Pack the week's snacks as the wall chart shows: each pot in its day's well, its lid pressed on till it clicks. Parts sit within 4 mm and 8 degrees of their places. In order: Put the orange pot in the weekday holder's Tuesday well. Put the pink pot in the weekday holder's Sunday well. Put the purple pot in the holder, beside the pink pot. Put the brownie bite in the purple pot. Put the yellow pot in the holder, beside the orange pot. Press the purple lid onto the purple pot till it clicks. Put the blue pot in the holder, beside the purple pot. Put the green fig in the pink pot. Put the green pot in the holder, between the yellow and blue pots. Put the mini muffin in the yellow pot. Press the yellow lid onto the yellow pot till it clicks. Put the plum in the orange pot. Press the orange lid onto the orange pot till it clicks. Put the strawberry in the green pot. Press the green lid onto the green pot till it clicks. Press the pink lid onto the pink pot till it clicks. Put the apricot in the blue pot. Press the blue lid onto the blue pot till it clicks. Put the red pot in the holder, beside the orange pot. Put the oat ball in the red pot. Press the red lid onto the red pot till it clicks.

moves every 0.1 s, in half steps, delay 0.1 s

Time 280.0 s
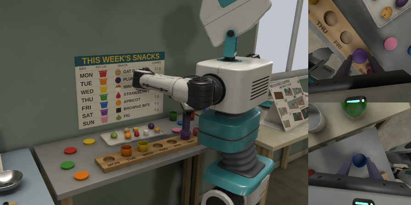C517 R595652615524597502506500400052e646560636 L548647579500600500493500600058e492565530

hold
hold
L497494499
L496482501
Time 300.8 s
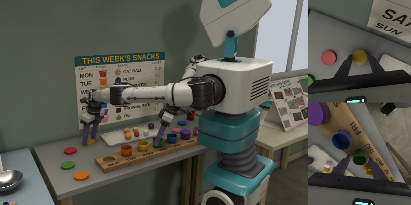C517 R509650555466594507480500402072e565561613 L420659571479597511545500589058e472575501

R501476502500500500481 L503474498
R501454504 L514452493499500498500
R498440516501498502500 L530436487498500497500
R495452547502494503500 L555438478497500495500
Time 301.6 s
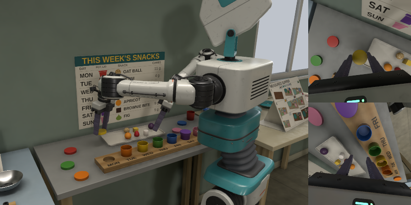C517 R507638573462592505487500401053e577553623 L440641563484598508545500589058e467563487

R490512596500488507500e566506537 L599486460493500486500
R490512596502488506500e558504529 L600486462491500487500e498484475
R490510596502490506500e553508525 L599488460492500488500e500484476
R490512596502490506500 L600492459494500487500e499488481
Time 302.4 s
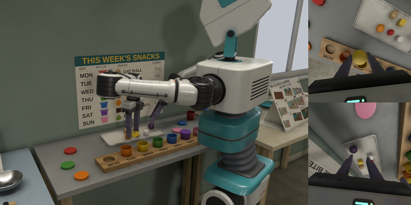C517 R502643613453588498504499400053e600557636 L482637547499600500545500589058e466558474

R497506531 L534506487498500494500
R497502514 L517502493
R498500504
hold
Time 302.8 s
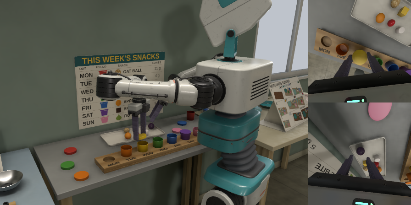C517 R501645619452588497506500400053e602560636 L489638544502600499545500590058e466559473

hold
R500510500 L504508499
R502522499 L508516497
R502538499 L508520497
R499546498 L506518498
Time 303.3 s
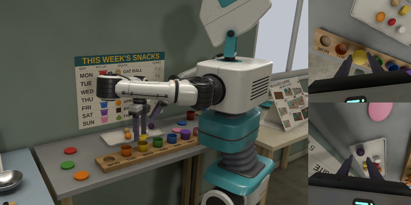C517 R501647619452588497506500400053e602561636 L490640544502600499544500590058e466560474

R500540500 L504516499
R500528500498500501479 L503512498
R501514502 L507508496
L508504494501500502500
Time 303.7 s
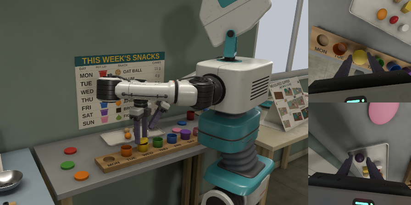C517 R501655619452588497506500400053e600565636 L491643543502600499545500589058e466562474

L505502497506500513500
L502504499511500524500
L502506499515500529500
L500508500513500527500
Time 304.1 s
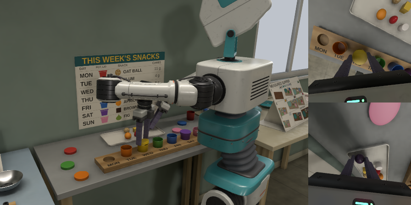C517 R501656619452588497506500400036e600566636 L492644543492600504545500590058e466562474

L500512500508500516500
L498516501503500505500
L498514501
L498514501
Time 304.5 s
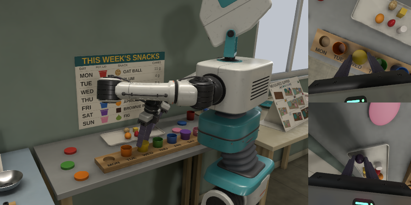C517 R501656619452588497506500400034e600566636 L492646543479597511545500590058e466563475

L500506500
L500500500
hold
hold
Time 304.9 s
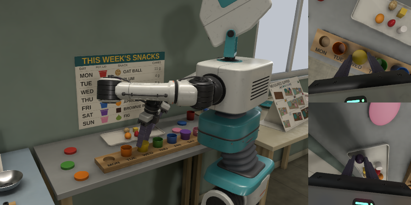C517 R501656619452588497506500400034e600566636 L492646543479597511545500590058e466563475

L500500500500500500517
hold
hold
hold
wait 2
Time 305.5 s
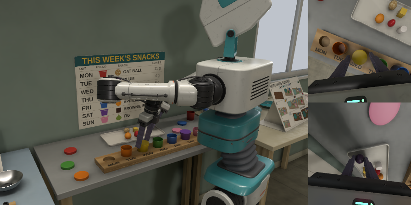C517 R501656619452588497506500400034e600566636 L492646543479597511545500590075e466563475

R499498498 L498498501
R499490498 L498490501e501486502
R499476496 L496480498
R496456486500498500500 L487468487
R489440469500496500500 L474460476
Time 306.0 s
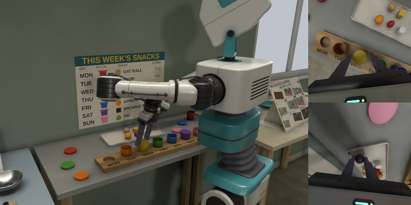C517 R501653619452588497506500400034e601564636 L491644543479597511545500590075e466561474

R480440441500492500500e481464493 L457468461499496498500
R475454420502488499500e465468487 L440480451497494495500
R471470411502484499500e454480482 L432492445496492493500
R468480406500484500500e449488479 L433500444496492493500
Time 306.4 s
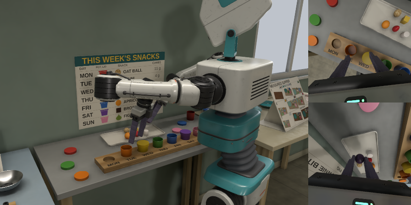C517 R497641607452588495512500401034e596558635 L482637535480598509543500591075e467557460

R467486404498484501500e444496475 L433504444496492493500
R469488403498482501500e445494472 L432506442497490492500
R469488403500482500500e442496467 L432508442497490492500
R469486403500482500500e441496463 L433508444496490493500
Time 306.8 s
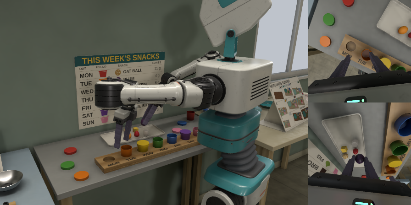C517 R491638586453588488525500403034e585556629 L467638522486599506536500593075e471559444

R469488403500482500500 L432508445496490493500
R468488406500482500500 L432508445497490492500
R470490405498482501500 L433512444497490492500
R469490403498482501500 L434518445497492495500
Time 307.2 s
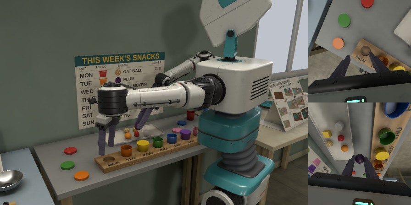C517 R484635564456588482538500407034e572555619 L453640509492600503529499596075e475560435

R467494404500482500500 L437524446497492495500
R468498406500484500500 L438528448498492494500
R472502412498486501500 L447530456498492494500
R477506426498490501500 L458530466498494497500
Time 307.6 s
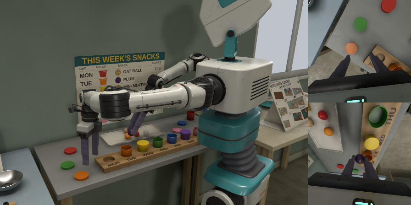C517 R477634543459588476550500413034e560558607 L439645497498600501523499597075e476562432

R483506449501492502500 L472522476
R489504469 L483514485500498500500
R496502486498498501500 L493506493
hold
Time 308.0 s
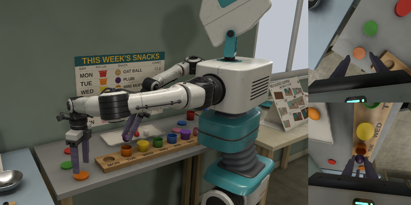C517 R473635530460588474555500417034e554560598 L432650491500600500520500598075e476563433

hold
hold
R498508501 L500508500
R498516501 L500520500
